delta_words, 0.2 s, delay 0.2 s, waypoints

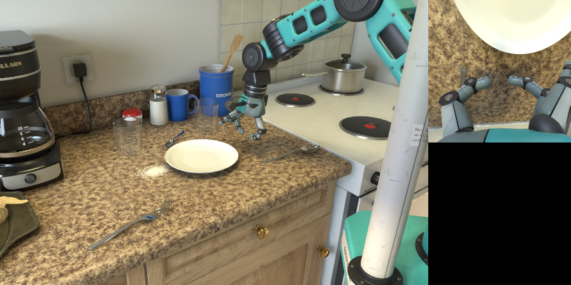R 91 426 952, -12 99 3, -66 -10 74, 22, tips 0 -20 107, 19 86 108, 0 18 109, -19 85 109. Camera 482, 0 42 91, 100 0 0

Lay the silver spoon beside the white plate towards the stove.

R right 74 near 27 tipnear 3 cw 15 tipright 7 close 1t500500500i500500500m500500500r500500500
